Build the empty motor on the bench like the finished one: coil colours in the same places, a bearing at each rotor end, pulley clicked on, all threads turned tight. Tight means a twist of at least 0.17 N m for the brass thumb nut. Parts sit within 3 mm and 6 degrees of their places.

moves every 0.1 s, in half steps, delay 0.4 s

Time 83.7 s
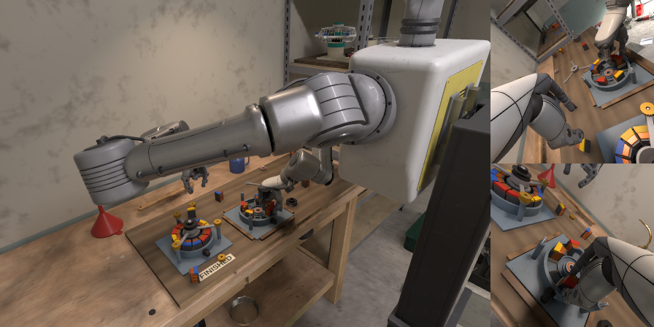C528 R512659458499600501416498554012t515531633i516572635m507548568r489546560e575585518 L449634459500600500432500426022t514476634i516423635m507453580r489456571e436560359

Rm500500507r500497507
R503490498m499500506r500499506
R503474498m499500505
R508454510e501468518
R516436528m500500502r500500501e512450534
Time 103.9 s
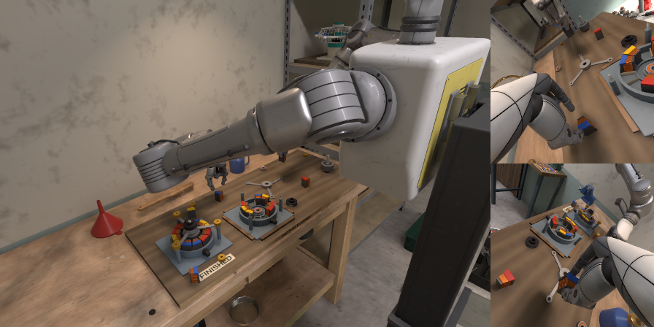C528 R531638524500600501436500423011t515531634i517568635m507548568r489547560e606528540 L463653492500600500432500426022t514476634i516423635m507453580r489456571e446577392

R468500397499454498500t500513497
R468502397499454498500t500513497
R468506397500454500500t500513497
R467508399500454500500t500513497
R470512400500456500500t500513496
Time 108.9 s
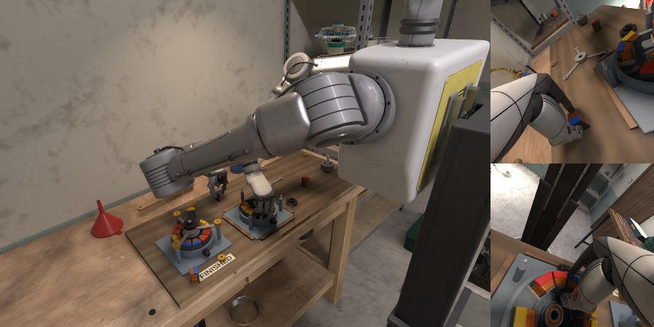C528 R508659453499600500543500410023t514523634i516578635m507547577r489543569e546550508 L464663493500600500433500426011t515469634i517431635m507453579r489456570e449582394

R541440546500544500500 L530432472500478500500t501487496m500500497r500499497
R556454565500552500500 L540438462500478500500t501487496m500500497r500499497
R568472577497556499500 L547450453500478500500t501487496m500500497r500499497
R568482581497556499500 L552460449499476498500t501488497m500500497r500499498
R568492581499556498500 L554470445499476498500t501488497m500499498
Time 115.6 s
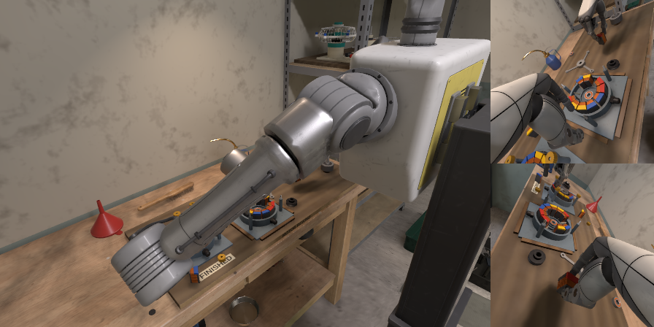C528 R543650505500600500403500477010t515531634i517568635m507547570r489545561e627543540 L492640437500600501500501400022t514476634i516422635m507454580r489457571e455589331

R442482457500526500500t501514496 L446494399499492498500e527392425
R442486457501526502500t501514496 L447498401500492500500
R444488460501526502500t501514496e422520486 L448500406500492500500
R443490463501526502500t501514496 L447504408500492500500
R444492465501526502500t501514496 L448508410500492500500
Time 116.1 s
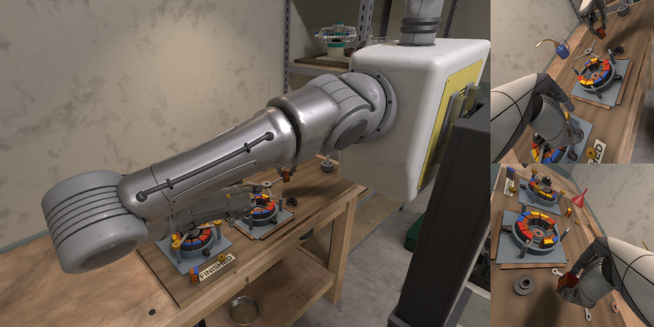C528 R530646497500600500400500497011t515532634i517568635m507549568r489547560e613545541 L479637417500600500507500400022t514476634i516422635m507454580r489457571e449554316

R456494470500520500500t501514496 L458510425500494500500
R469496476500516500500t501514496 L472510442
R473496481501514502500t501514496e457508485 L479508454499496498500
R476496481501512502500t501514496 L480508456
R473496481501512502500t501514496 L477510451500496500500
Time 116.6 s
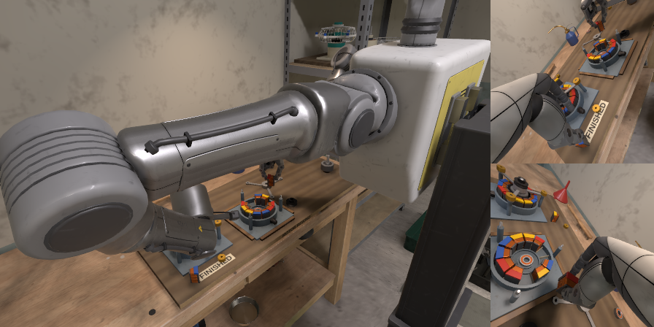C528 R514643486500600500402500521011t515532634i517568635m507549568r489547560e593550537 L464637392500600501514501401022t514476634i516422635m507454580r489457571e459531301

R466498475501516502500t501514496 L471516443500494500500
R462500473502518499500t501514496 L466518434498494501500e558540440
R457502469500520500500t501514496e440520467 L461526430499494503500e560554444
R451504465501522502500t501514496e434522459 L458540425499492503500
R456510470501520502500t501514496e445524462 L467544441500492500500
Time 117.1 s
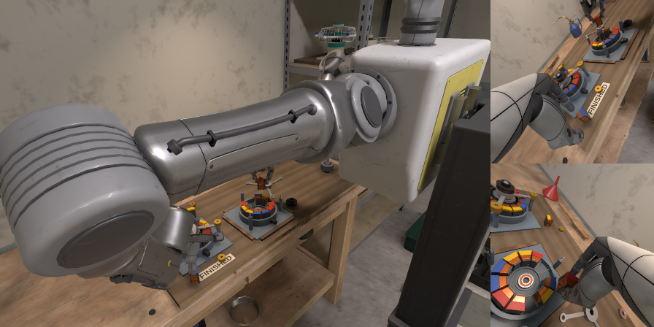C528 R505643481500600500406500534011t515532634i517568635m507549568r489547560e582553533 L457640379501600500517500401022t514476634i516422635m507454580r489457571e467530293

R468512479501516502500t501514496 L479542459500494500500
R485508490500510500500t501514496 L491528480
R498502497t501514496
R503498501t501514496 L503498501
R503498501501500502500t501514496
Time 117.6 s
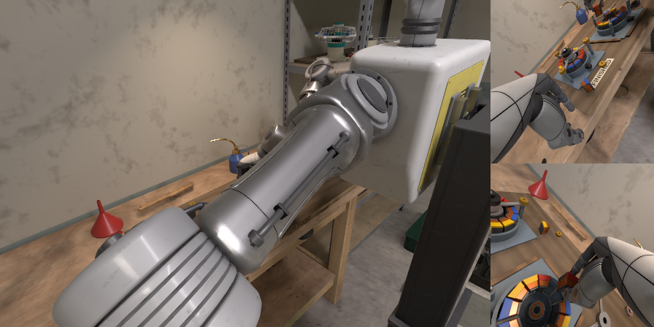C528 R493645473500600500414500551011t515532634i517568635m507549568r489547560e567559524 L447650361500600500524500403022t514476634i516422635m507454580r489457571e483545279

Rt501514496
Rt501514496
Rt501514496
Rt500514496 L504498500
R505496502t500514496 L505496502
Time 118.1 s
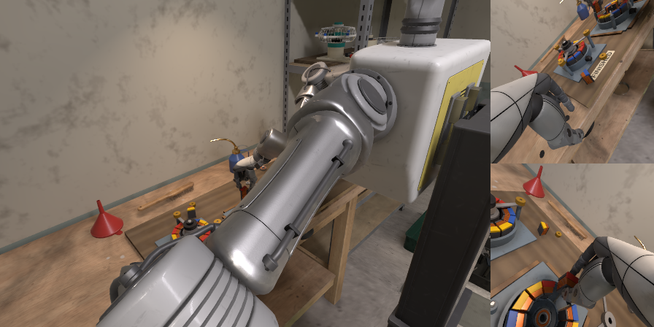C528 R491646471500600500416500555011t515532634i517568635m507549568r489547560e564562522 L445653358500600500525500403022t514476634i516422635m507454580r489457571e485549278

Rt500514496 L505496502
R505498502t500514496
Rt500514496
Rt500514496
Rt500514496
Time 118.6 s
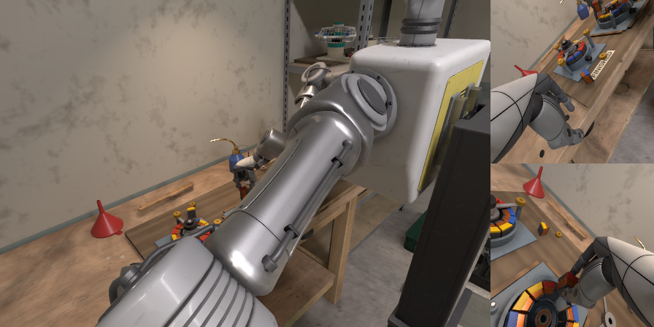C528 R490646471500600500416500555011t515532634i517568635m507549568r489547560e564562522 L445653358500600500525500403022t514476634i516422635m507454580r489457571e485549278

R505506502499502498500t500514496
R506516503496504497500t500514496
R505524502t500514496
R504528500t500514496
R503534498t500514496e496522489
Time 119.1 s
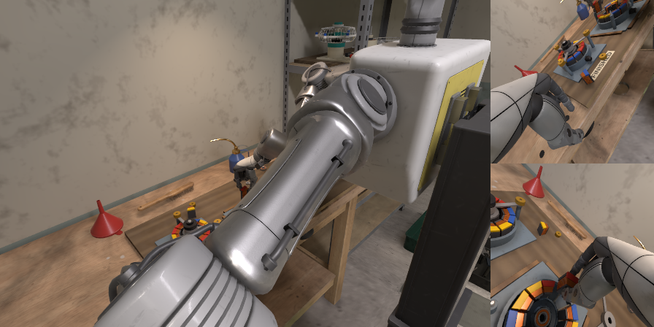C528 R491646471500600500416500555011t515532634i517568635m507549568r489547560e565562522 L445653358500600500525500403022t514476634i516422635m507454580r489457571e485549278

R502536499t500514496e496522489
R502534499t500514496e496522489
R504526500t500514496
R503512501501500502500t500514496
R504502500t500514496
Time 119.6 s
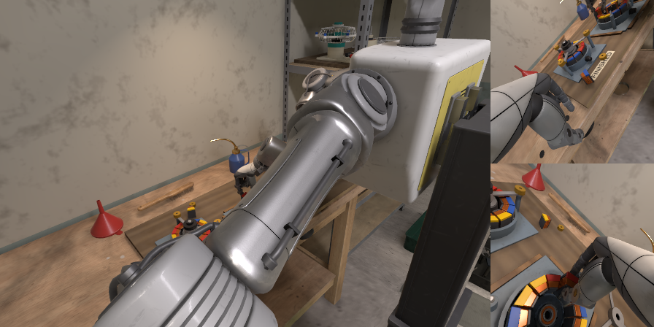C528 R491654472501600499417502556011t515532634i517568635m507549568r489547560e565567520 L445653358500600500525500403022t514476634i516422635m507454580r489457571e485549278

Rt500515496
Rt500514496i501487496
Rt500509498i501492498
Rt500502500i500498500
Rt500499500i501500500
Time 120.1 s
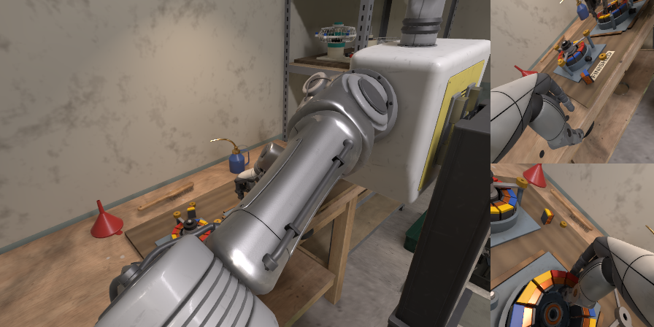C528 R491659472500600499417501556011t515531634i517568635m507549567r489547560e565570519 L445653358500600500525500403022t514476634i516422635m507454580r489457571e485549278

Ri500501500
Rt500499500
Ri500501500
Rt499497500i500504500
R503500501t499493500i500509500m500499505r500498504
Rt499494500i499510500m500498508r500499506
Rt500497500i500506500m500498508r500499506
Ri499500500m500500506r500499505
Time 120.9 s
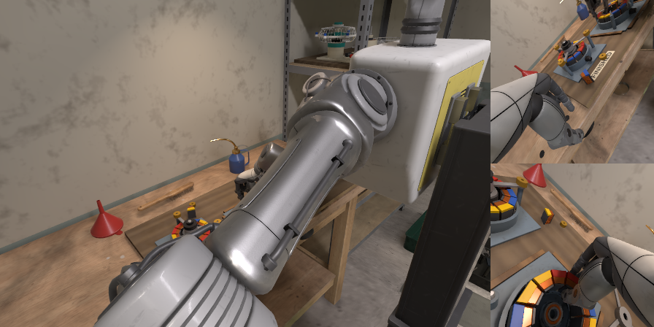C528 R491659472501600499417501556014t515529635i517570635m507549567r489547560e565570519 L445653358500600500525500403022t514476634i516422635m507454580r489457571e485549278

Rt500501500i500498500m500501506r500498504
R503494501m500502506r500499504
R503480501m500501505r500499502
R496464500498504501500
R474452498495512503500m499500500e483476498
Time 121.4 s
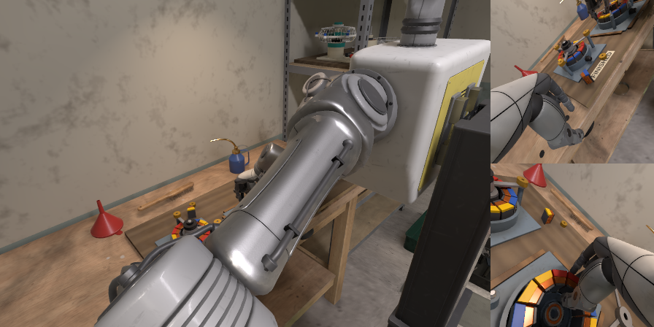C528 R491659471501600499417501556023t514523634i516579635m507546577r489545568e565571519 L445653358500600500525500403022t514476634i516422635m507454580r489457571e485549278

R448450497492522507500m500500498e469482485
R425464493490528510500e460500469
R411480492490532510500e455516456
R405490493491534512500e451526445
R405494493492534514500e450530439
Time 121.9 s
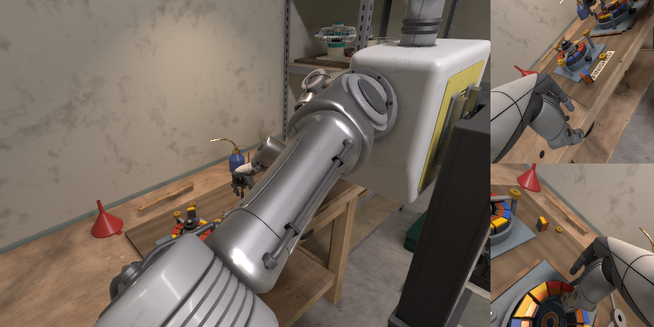C528 R487652472499600497421501561022t514524634i517578635m506547582r489543571e564567520 L445653359500600500525500403022t514476634i516422635m507454580r489457571e485549278

R406500491493534516500e451532431
R408506491493534516500e450532422
R410512490494534517500e452532414
R420516492495532516500e455530411
R439520493496524514500
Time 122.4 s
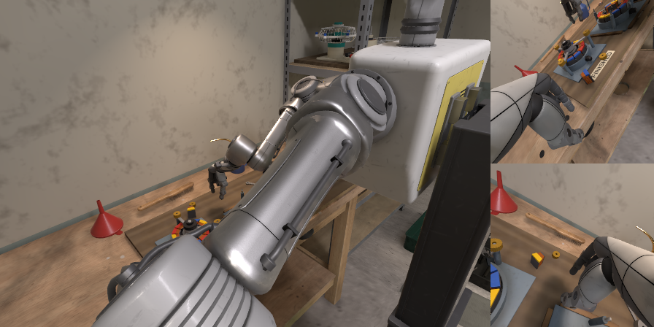C528 R462648470487599489442501582022t514524634i517578635m507547580r489543571e553571508 L445653358500600500525500403022t514476634i516422635m507454580r489457571e485549278

R460518495499518510500
R483512498
hold
R505498502502500503500
hold
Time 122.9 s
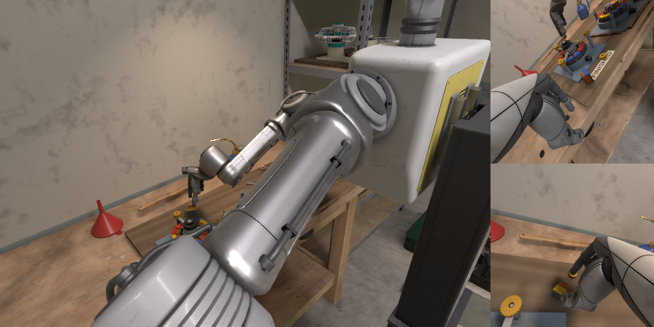C528 R440652468473596489466501594022t514524634i517578635m507547580r489543571e541578488 L445653358500600500525500403022t514476634i516422635m507454580r489457571e485548278

hold
R503514501500502500500
R504530503500504500500
R504542503
R505546502
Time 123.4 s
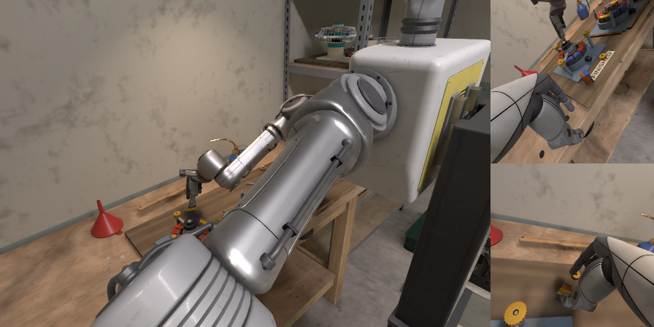C528 R439653468471595490468500595022t514524634i517578635m507547580r489543571e540580484 L445653359500600500525500403022t514476634i516422635m507454580r489457571e485548278

R504530500
hold
hold
hold
Rt501505500i500497500
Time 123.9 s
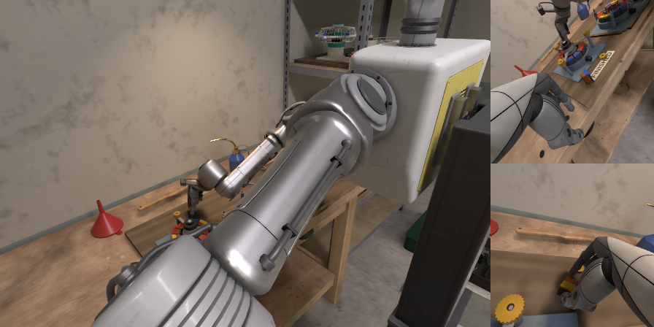C528 R439663468471595491470500595022t514524634i517578635m507547580r489543571e540585479 L445653358500600500525500403022t514476634i516422635m507454580r489457571e485548278

Rt501506500i500495500
Rt501506500
Rt501505500i500495500
Rt500500499i500495500
Rt500499500i500495500
Rt500502500i499499500
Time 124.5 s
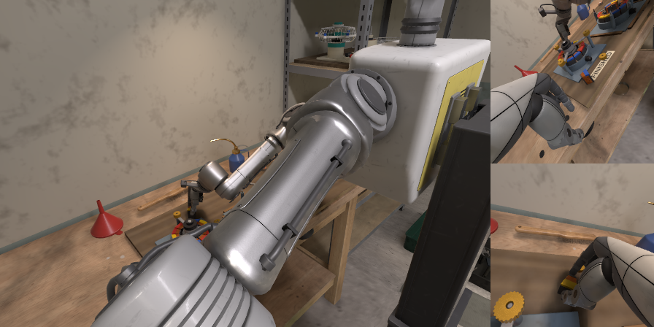C528 R439663468471595491470500595016t515529635i517574635m507547580r489543571e541586478 L445653358500600500525500403022t514476634i516422635m507454580r489457571e485548278

Rt501508498i501495498m500500499r500500499
Rt501514497i501490497m500500496r500500497
Rt501515496i502486496r500500497
R507486501500494500500t501514496m500500497r500500497e499488514
R510464501500484500500t501514496i502486496m500500497r500500497e503472542
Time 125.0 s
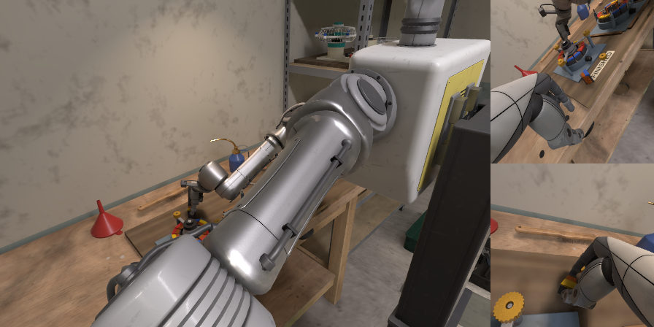C528 R439663468471595491470500595012t515530635i516570636m507547580r489543571e541586478 L445653358500600500525500403022t514476634i516422635m507454580r489457571e485548278

R530446504500468500500t501514496m500500497r500500497e524460585
R561436507498448501500t501514497m500500497r500501497e548452624
R587438509498436501500t501514497m500500497r500501497e569444638
R601448508500432500500t501514496m500500497r500501497e578442624
R606462505499430498500t500514496m500500497r500501497e581444606 L504498500
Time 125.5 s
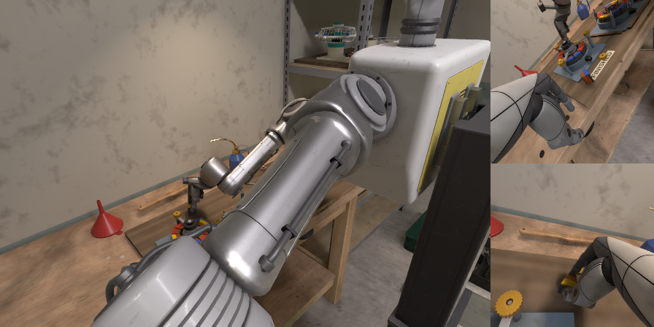C528 R440659468471595489462500593010t516532634i517569635m507547575r489543566e541583483 L445653358500600500525500403022t514476634i516422635m507454580r489457571e485548278

R609472503499430498500t500514496m500500497e584442593
R610480505497430499500t500514496m500501497r500501499e580442579
R610486505496430497500t500514496r500502499
R611488507498430497500t500514496
R613494506499430498500t500514496
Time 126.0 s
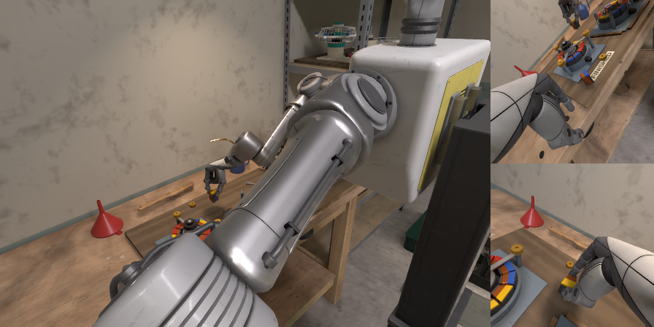C528 R464646469482595476417499556010t516532634i516569635m507548570r489545561e559569515 L446653359500600500525500403022t514476634i516422635m507454580r489457571e485549278

R609500503499432498500t500514496
R607506503499432498500t500514496
R593510503497440499500t500514496
R573516503497454499500t500514496
R548516503499470498500t500514496
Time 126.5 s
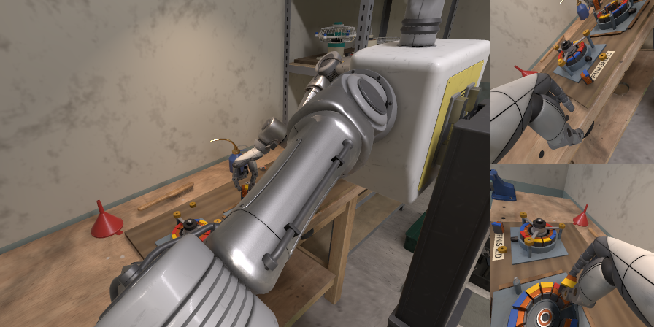C528 R493643470500595470400499497010t516532634i516569635m507549568r489547560e579554532 L446653359500600500525500403022t514476634i516422635m507454580r489457571e485549278

R522508502501484497500t500514496
R507502501t500514496
R503498501499500498500t500514496
Rt499514496
R504500500t499514496
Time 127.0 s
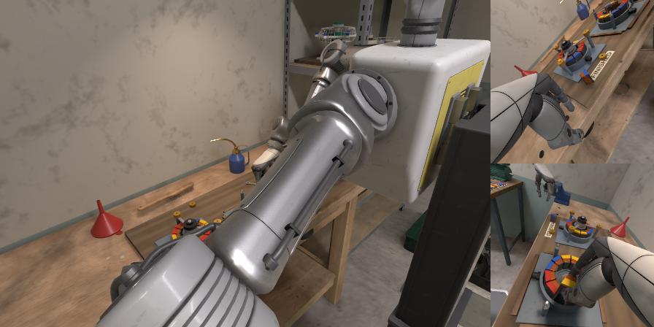C528 R512647470512595472410499457010t516532634i516569635m507549568r489547560e584545535 L445653359500600500525500403022t514476634i516422635m507454580r489457571e485549278

R504506500500498500500t499514496
R504514500500496500500t499514496
R502524499t499514496
R502532499t499514496
R504536500t499514496
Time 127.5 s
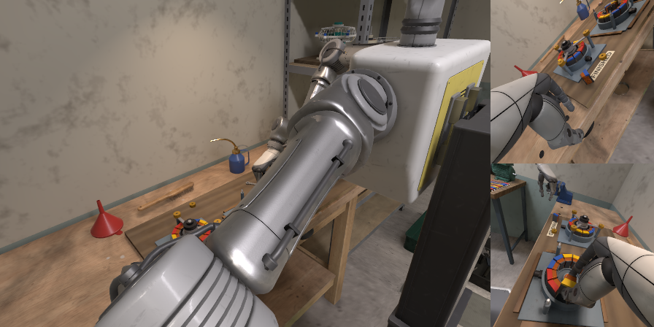C528 R512647470514595472410500456010t516532634i516569635m507549568r489547560e582544534 L445653359500600500525500403022t514476634i516422635m507454580r489457571e485549278

R504536500t499514496
R504532500t499514496
R502522499t499514496
Rt499514496
Rt499514496
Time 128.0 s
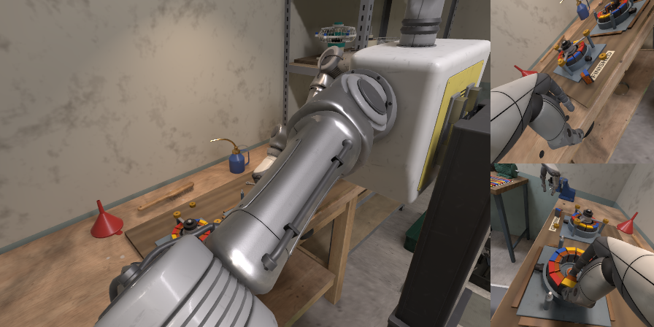C528 R512655470514595472411500455010t516532634i516569635m507549568r489547560e581550533 L445653359500600500525500403022t514476634i516422635m507454580r489457571e485549278

Rt499514496
R503502501t499514496
Rt499507498i501493498
Rt500501500i500501500
Rt500499500
hold
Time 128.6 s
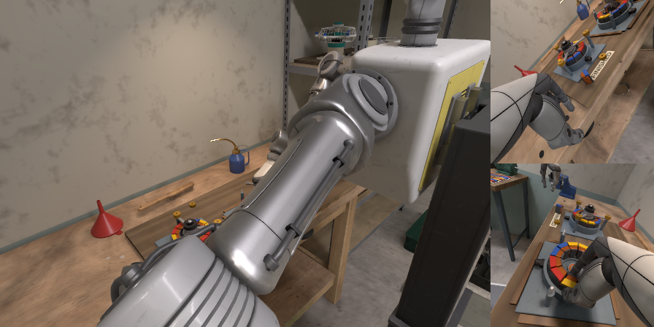C528 R512659470514595472411500455011t515532634i516569635m507549568r489547560e581554533 L446653358500600500525500403022t514476634i516422635m507454580r489457571e485549278

Rt500498500i500500499
Ri500501500
Rt499494500i500504500m500500501
Rt498491500i500506500m500499506r500498505
Rt498490500i500504500m500498508
Rt499495500m500498508r500499506
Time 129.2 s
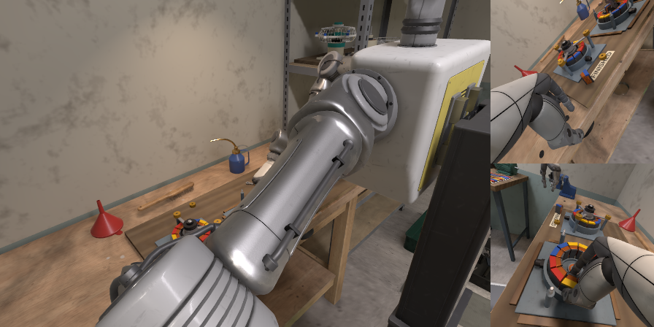C528 R512659470514595472411500455013t515531634i516572635m507549568r489547560e581554533 L445653358500600500525500403022t514476634i516422635m507454580r489457571e485549278

R503490501t500501500m499500506r500499506 L504498503500504500500
R503472498r500499505 L506498510500514500500
R515456510503506501500r500499504 L506496519500526500500
R535450531505516502500t500501500m500500502 L507494528500536500500
R556452551506522503500 L509492534500542500500
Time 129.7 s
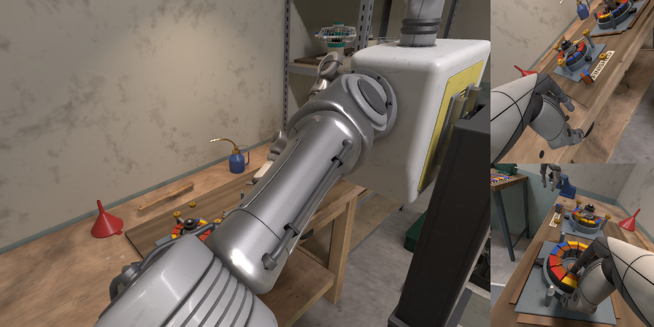C528 R512660470514595472411500455023t514522634i516577635m507546577r489545566e581555533 L445653359500600500524500403022t514476634i516422635m507454580r489457571e485549278

R571462566506526503500 L512492534500544500500
R579474573508530502500 L511492533500544500500
R579480573508530502500e617488513 L509492532500544500500
R578482571507530501500e613480506 L508492530500542500500
R576482572507530501500e611480498 L509494532500542500500
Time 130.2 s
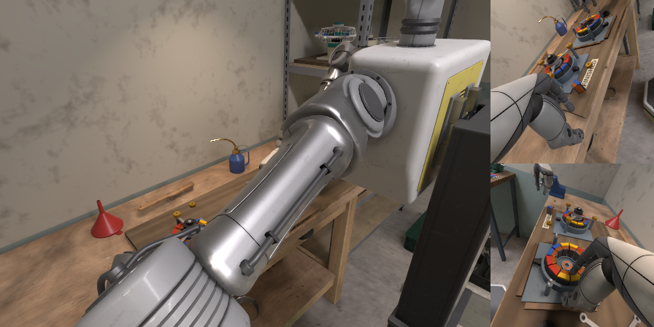C528 R520648478509596475406500466021t514524634i516577635m507546580r489544571e593547537 L447653365500600500495500400022t514476634i516422635m507454580r489457571e480552281

R576484572509530500500 L509494532500544500500
R579486573509530500500 L509492532500544500500
R579488573509530500500 L509492534500542500500
R580490574509530500500 L509492534500542500500
R579492573508530498500 L509494532499544498500
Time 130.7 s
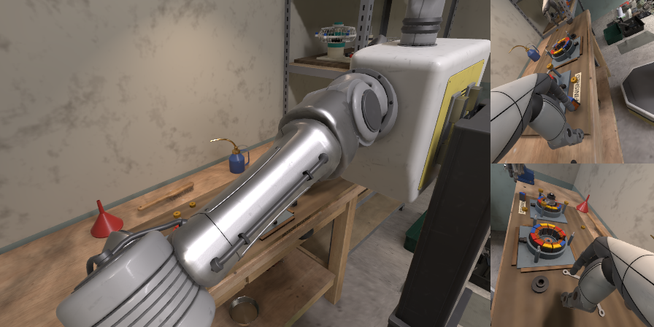C528 R540643498501598481400500494021t514524634i516577635m507546580r489544571e625543540 L449652374500600500456500410022t514476634i516422635m507454580r489457571e472557289

R576492572510530497500 L509496532499544498500
R576494572510530497500 L509498534500542500500
R576496572510530497500e557478471 L509500532500542500500
R576498572510530497500e549476473 L509502532500542500500
R574502571510528497500 L508506530498542501500
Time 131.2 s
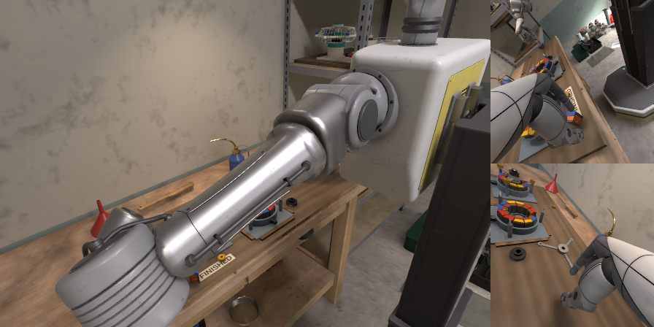C528 R561640518498599489402501522021t514524634i516577635m507546580r489544571e653538534 L451650383500600500424500435022t514476634i516422635m507454580r489457571e463563299

R563506561507526496500 L506510524498536501500
R551512547505520497500 L504512516500528500500
R532510528503512498500 L504508507500518500500
R515506510 L503504501500508500500
R503500498502502499500
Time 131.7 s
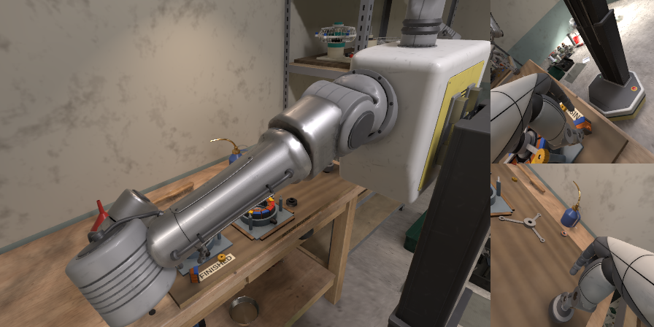C528 R580640538499600498412500547021t514524634i516577635m507546580r489544571e669533526 L452652391500600500405500469022t514476634i516422635m507454580r489457571e455571312

hold
R501498497
hold
hold
R499500498
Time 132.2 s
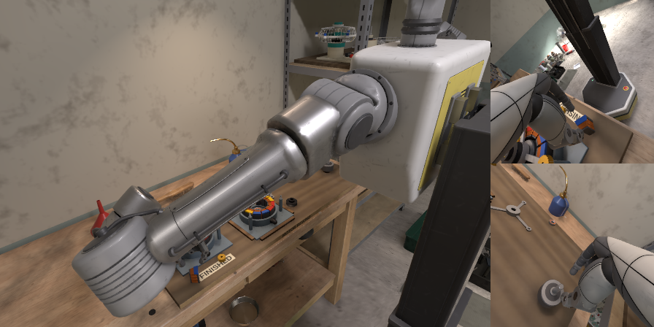C528 R586642543500600500416500555021t514524634i516577635m507546580r489544571e672533524 L453653393500600500402500480022t514476634i516422635m507454580r489457571e453574318

L501500497
R501500497
hold
L502498499
L502500499
L503512501
